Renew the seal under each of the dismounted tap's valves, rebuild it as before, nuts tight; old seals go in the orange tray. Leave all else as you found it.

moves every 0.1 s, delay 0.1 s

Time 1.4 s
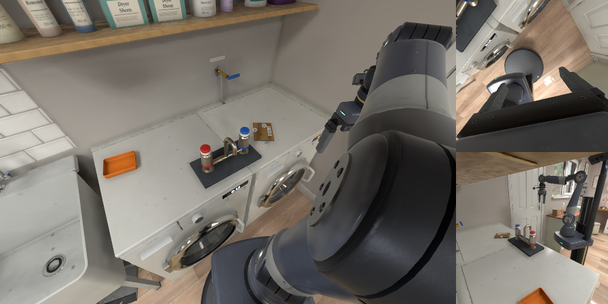C548 R574582323500600500598500517110e526524253

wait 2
R500501500e500496500
Re500490500
Re500486500
Re500484501
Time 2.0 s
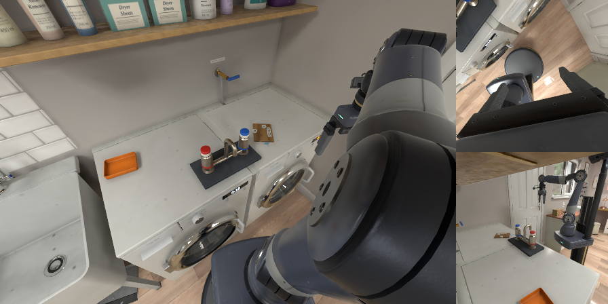C548 R574585323500600500598500517110e526525253

Re501482501
Re501481502
Re501481502
R501500501e501483502
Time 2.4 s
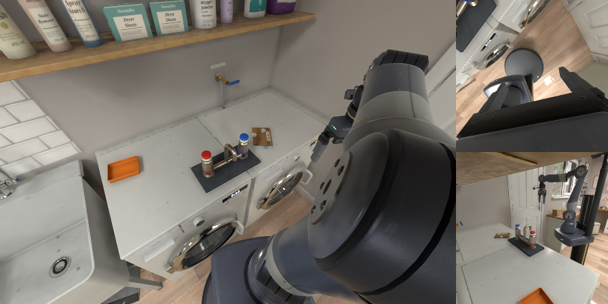C548 R574593323500600500598500517110e526525254

Re501485502
R500499500e501489501
Re500492501
hold
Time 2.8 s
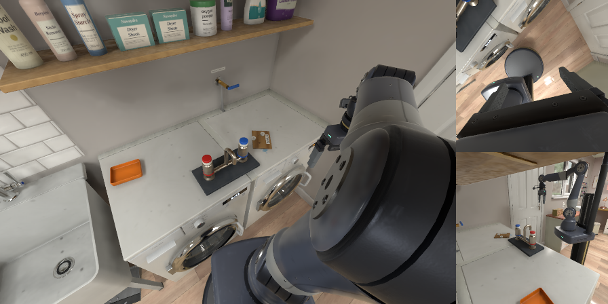C548 R574598323500600500598500517110e527524255

hold
hold
hold
B500500501
B501500508
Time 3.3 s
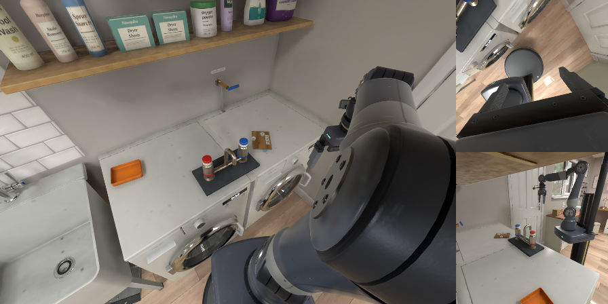C548 R574599323500600500598500517110e527524255

B503500522
B504500537
B506500551
B507500561
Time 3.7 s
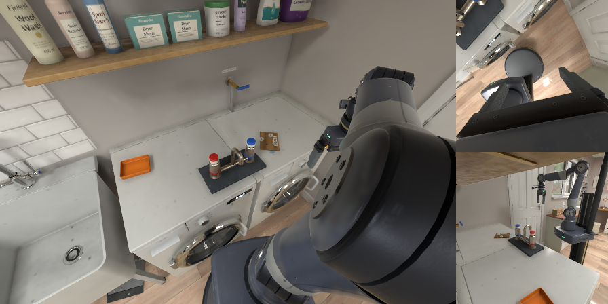C548 R574599323500600500598500517110e527524254

B508500567
B508500570
B508500568
B507500562
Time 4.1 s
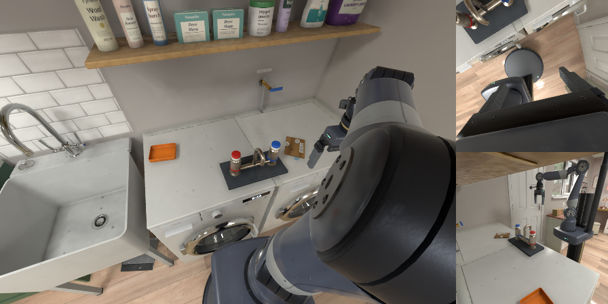C548 R574599323500600500598500517110e527524254

B506500554
B505500542
B503500528
B501500513
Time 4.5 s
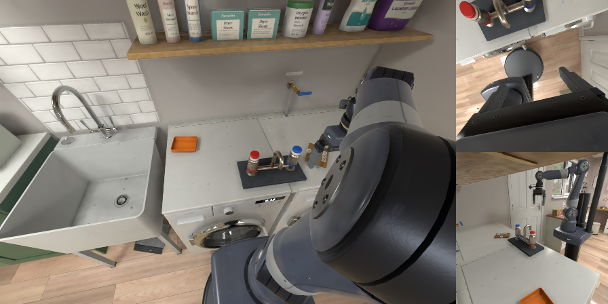C548 R574599323500600500598500517110e527524254

hold
hold
hold
R502507511500500500460
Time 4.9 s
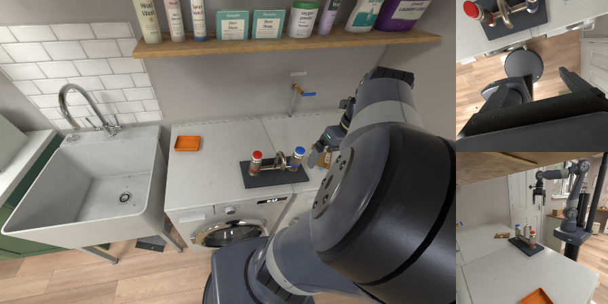C548 R574599323500600500598500517110e527524255

R503514523500501500460
R504522536500501500460
R505526543500501500460
R506529546500501500466
